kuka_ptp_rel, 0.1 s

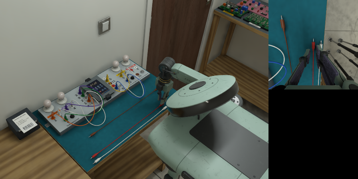R joints 110 107 -73 121 -66 95 104, 493 -274 920, 0 0 -100, -100 -1 0, 18. Torso joints 584. Base. Camera -166 676 2112, 48 -52 -70, -70 -71 5

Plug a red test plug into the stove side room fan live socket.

PTP_REL {A1 0.06, A2 -0.44, A3 -0.77, A4 0.67, A5 -0.76, A6 -0.61, A7 0.28}
